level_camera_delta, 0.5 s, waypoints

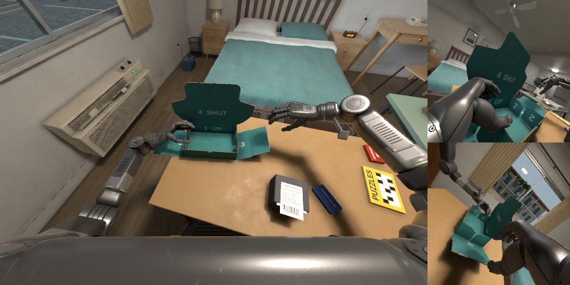R 264 439 393, -42 89 20, -86 -46 21, 56, tips 15 13 125, 21 83 126, 4 84 125, -12 85 122, -27 88 109. L -112 518 405, 96 24 -14, -23 41 -88, 56, tips 23 -15 125, 21 -85 125, 4 -86 125, -12 -87 121, -23 -88 109. Base. Head 0 54. Camera 1410, 0 82 57, 100 0 0

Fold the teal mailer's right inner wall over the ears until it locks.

R529621502509498504504t500497500i500501500m500500500r500500500l500500500 L500508498500500500507t492507500i500501500m500500500r500500500l496499500 B500500500
